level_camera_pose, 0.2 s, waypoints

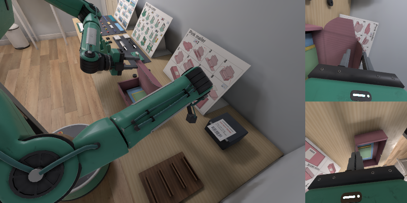R 88 435 391, -23 89 40, -90 -3 -44, 2. L -60 378 599, 86 24 45, 22 -97 10, 34. Base. Camera 569, 4 74 68, 100 -5 0
R522609348477589540410497456002 L485594400586524545522403510034 B500500500

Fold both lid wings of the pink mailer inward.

R522609348477589540411497455000 L481587398572558537552419526034
